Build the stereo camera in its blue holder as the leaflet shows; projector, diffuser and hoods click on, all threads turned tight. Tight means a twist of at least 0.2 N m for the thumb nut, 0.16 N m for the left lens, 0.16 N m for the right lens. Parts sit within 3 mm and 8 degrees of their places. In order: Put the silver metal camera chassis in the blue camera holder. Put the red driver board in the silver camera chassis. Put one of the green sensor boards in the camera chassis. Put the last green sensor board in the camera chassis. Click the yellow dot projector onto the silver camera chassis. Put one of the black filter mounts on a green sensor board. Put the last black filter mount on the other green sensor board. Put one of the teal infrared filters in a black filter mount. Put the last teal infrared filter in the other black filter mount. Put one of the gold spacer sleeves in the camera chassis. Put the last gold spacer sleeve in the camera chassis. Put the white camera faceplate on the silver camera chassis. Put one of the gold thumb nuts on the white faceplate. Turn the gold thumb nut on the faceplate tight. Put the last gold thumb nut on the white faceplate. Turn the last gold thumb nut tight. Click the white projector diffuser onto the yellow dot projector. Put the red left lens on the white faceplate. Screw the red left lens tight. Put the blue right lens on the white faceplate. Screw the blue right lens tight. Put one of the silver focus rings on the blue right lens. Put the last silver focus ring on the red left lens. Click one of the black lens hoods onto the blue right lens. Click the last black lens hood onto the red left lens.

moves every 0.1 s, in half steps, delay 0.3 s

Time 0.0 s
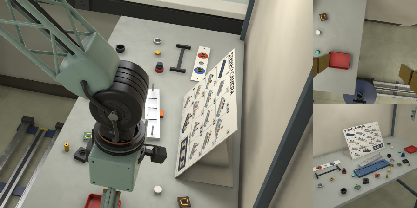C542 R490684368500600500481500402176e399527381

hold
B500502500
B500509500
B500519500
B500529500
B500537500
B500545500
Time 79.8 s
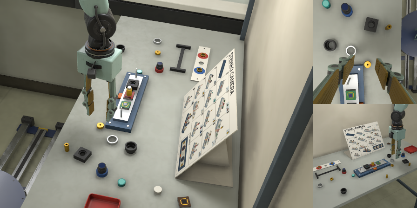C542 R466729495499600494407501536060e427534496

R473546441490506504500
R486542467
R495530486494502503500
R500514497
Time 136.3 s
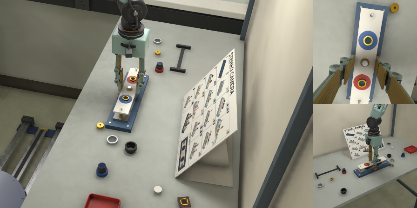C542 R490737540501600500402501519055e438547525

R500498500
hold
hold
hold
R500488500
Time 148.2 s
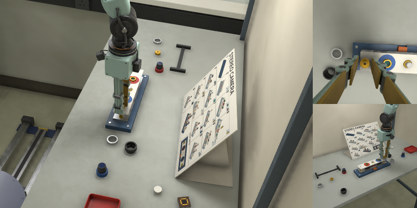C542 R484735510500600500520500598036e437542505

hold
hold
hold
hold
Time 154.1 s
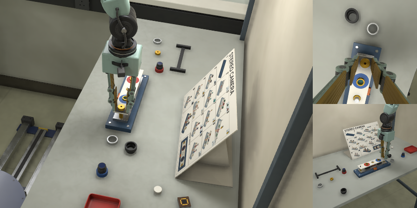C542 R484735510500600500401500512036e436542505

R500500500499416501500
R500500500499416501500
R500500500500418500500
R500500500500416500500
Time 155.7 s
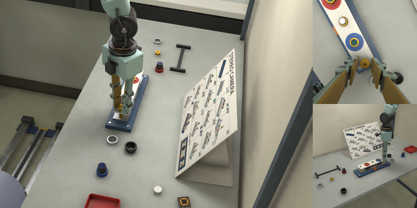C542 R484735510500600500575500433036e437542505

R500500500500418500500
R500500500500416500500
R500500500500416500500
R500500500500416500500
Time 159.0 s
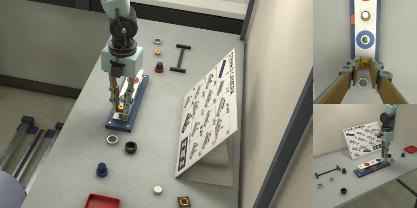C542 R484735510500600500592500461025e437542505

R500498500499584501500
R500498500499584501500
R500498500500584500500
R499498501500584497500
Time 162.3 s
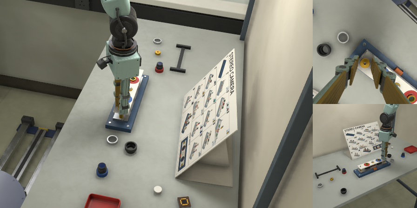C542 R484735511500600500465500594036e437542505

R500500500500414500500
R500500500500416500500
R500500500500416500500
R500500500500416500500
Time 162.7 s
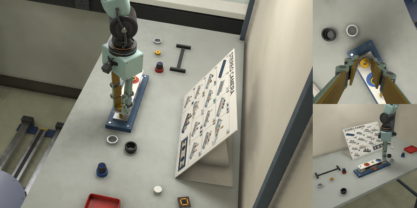C542 R484735511500600500427500568036e437542505

R500500500500416500500
R500500500500416500500
R500500500500416500500
R499500499500416500500
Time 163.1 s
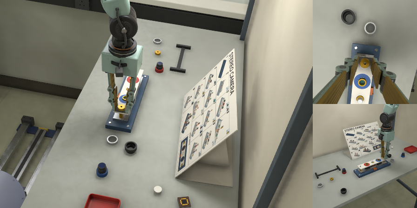C542 R484735511500600500402500521036e437542505

R499500499500416500500
R500500500500416500500
R500500500500416500500
R500500500500416500500
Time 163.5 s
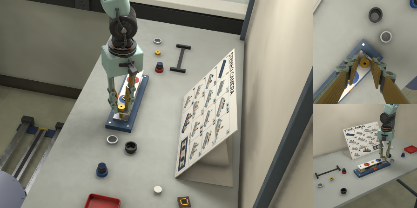C542 R484735510500600500408500460036e436542505

R500500500500418500500
R500500500499416501500
R500500500499416501500
R500500500500416500500
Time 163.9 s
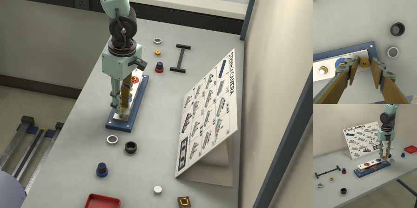C542 R484735510500600500454500411036e436542505

R500500500500416500500
R500500500500416500500
R501500501500416500500
R500500500500416500500
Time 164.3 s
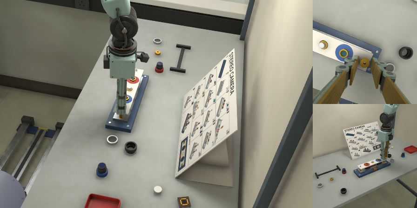C542 R484735510500600500506500400036e437542505

R500500500500416500500
R500500500500418500500
R500498500500416500500
R500498500500416500500
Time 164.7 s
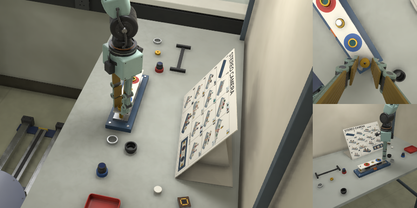C542 R484735510500600500569500427036e437542505

R500500500500416500500
R500502500500416500500
R500500500500416500500
R500500500500416500500
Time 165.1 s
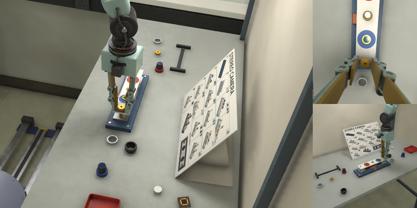C542 R484735510500600500598500480036e436542505

R500500500500416500500
R500500500500416500500
R500500500500416500500
R500500500500418500500
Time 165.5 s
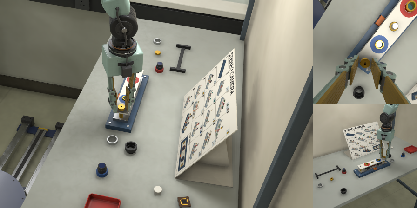C542 R484735510500600500592500540036e436542505

R500500500500418500500
R500500500500416500500
R500500500500426500464
R500500500501458501500
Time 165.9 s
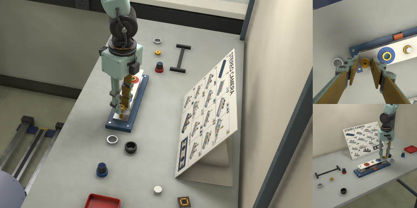C542 R484735511500600500552500585036e436542505

R500500500501486501500
R500500500
hold
hold
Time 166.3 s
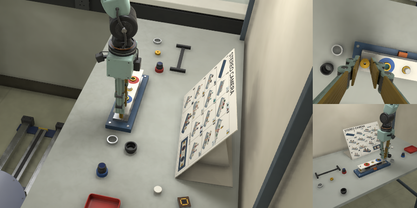C542 R484735511500600500512500599025e436542505

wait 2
R500500500499534499500
R500500500499568499500
R500500500500584500500
R500500500501584501500
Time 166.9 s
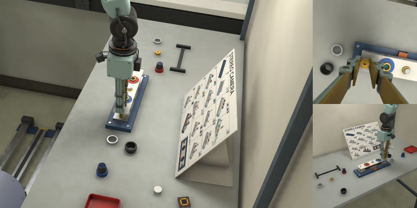C542 R484735511500600500513500599025e437542505

R500500500500584500500
R499500499500584500500
R499500499500584500500
R499500499500584500500
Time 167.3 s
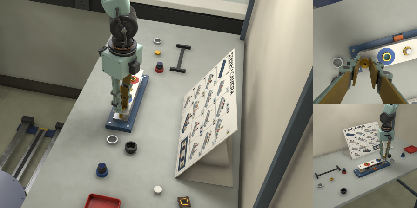C542 R484735511500600500556500583025e437542505

R499500499500584500500
R500500500500586500500
R500500500500584500500
R499500499500584500500
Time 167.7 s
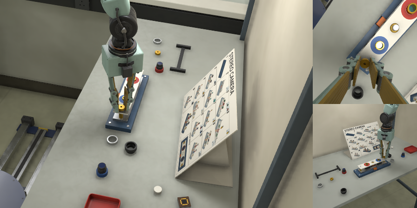C542 R484735511500600500593500536025e436542505

R499500499500584500500
R497500500500586500500
R497500500499586501500
R497500500500584503500
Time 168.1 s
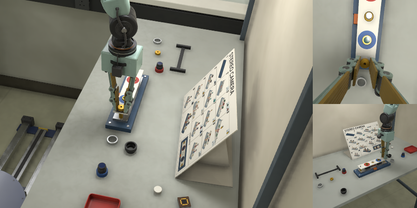C542 R484735511500600500597500475025e436542505

R499500501501584501500
R499500501500584500500
R499500501500584500500
R499500501500586500500
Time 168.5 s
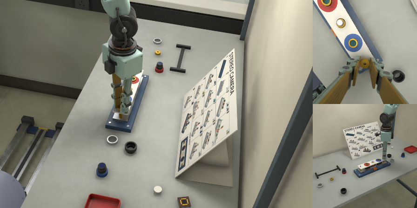C542 R484735511500600499565500424025e437542505

R499500501500584500500
R499500501500584500500
R499500501500584500500
R499500501500586500500
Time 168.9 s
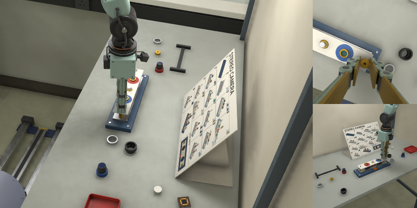C542 R484735510500600500501500400025e436542505

R499500501500586500500
R500500503501584501500
R500500503501584501500
R500500503501584499500
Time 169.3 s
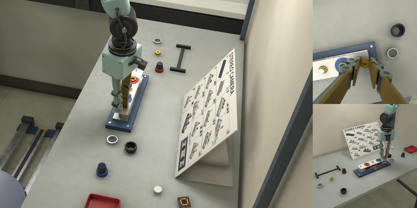C542 R484735510500600499443500418025e436542505

R500500503500584500500
R500498503500584500500
R500498503501584499500
R501498501501584499500
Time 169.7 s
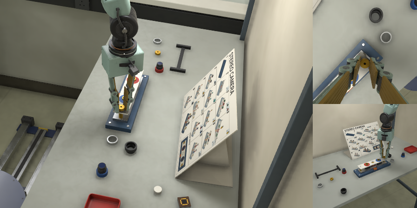C542 R484735510500600500409500459025e437542505

R501498501501586499500
R501498501500586500500
R500498500500584500500
R501498501500584500500
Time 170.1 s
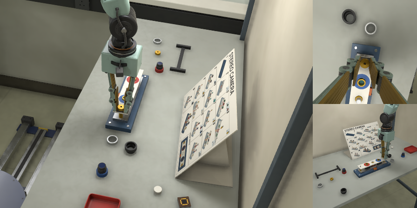C542 R484735510500600500403500526025e437542505

R501498501500584500500
R501498501500574500511
R500498500501544499500
hold
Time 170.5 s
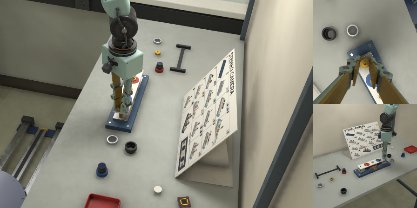C542 R484735510500600500430500572025e437542505

hold
hold
hold
R500500500500466500500
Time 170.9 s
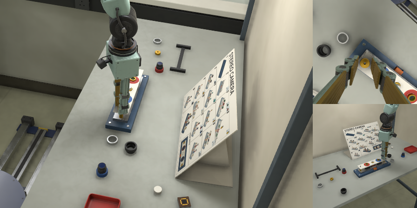C542 R484735511500600500467500594036e436542505

R500500500500432500500
R500500500500414500500
R500500500500414500500
R500500500500416500500
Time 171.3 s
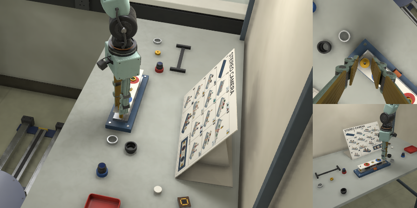C542 R484735511500600500452500588036e436542505

R500500500500416500500
R500500500500416500500
R500500500500416500500
R500500500500416500500
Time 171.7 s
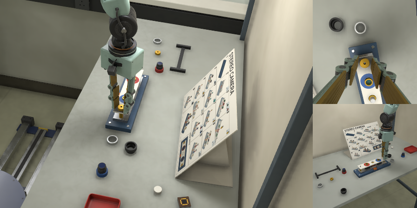C542 R484735511500600500410500544036e436542505

R500500500500416500500
R500500500500416500500
R500500500500416500500
R500500500500416500500
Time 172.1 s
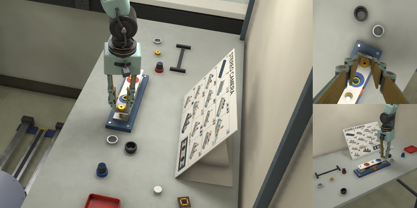C542 R484735511500600500401500484036e436542505

R500500500500416500500
R500500500500416500500
R500500500500416500500
R500500500500416500500
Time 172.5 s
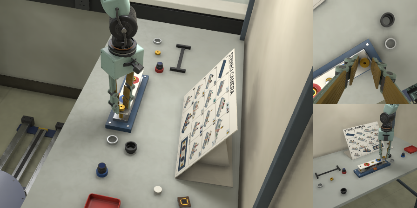C542 R484735511500600500424500435036e436542505

R500500500500416500500
R500500500500416500500
R500500500500416500500
R500500500500416500500
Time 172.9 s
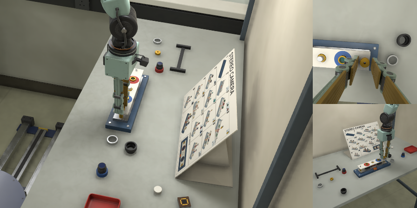C542 R484735511500600500483500402036e436542505

R500500500500418500500
R500500500500418500500
R500500500500416500500
R500500500500416500500
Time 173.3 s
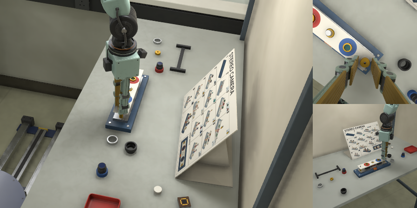C542 R484735511500600500536500407036e436542505

R500500500500416500500
R500500500500416500500
R500500500500416500500
R500500500500416500500
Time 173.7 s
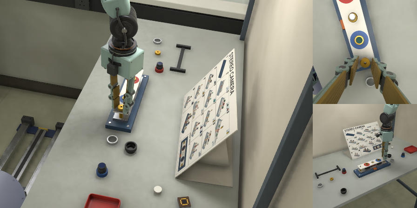C542 R484735511500600500587500450036e436542505

R500500500500416500500
R500500500500416500500
R500500500500416500500
R500500500500416500500
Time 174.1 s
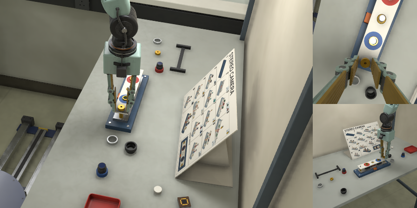C542 R484735511500600500600500510036e436542505

R500500500500416500500
R500500500500416500500
R500500500500416500500
R500500500500418500500
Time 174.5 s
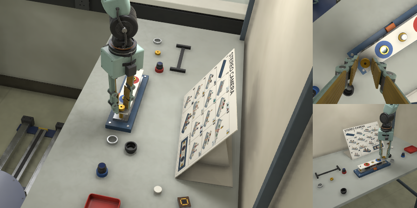C542 R484735511500600500576500565036e436542505

R500500500500428500464
R500500500500458500500
hold
hold
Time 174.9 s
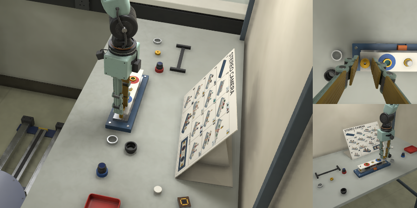C542 R484735511500600499525501597036e436542505

R500500500500500500500
hold
hold
hold
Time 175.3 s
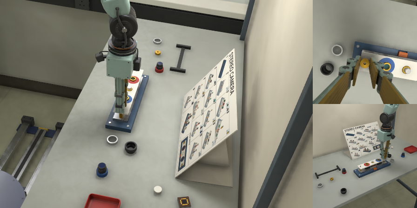C542 R484735511500600499514501599025e436542505

R500500500500534500500
R500500500500568500500
R500500500500584500500
R499500499500584500500
R499500499500584500500
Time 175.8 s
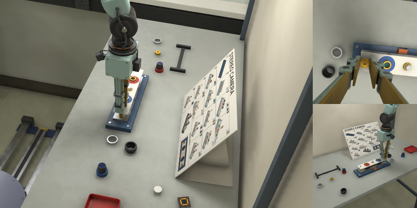C542 R484735511500600500529500596025e436542505

R499500499500582500500
R500500500500582500500
R499500499500584500500
R499500499500584500500
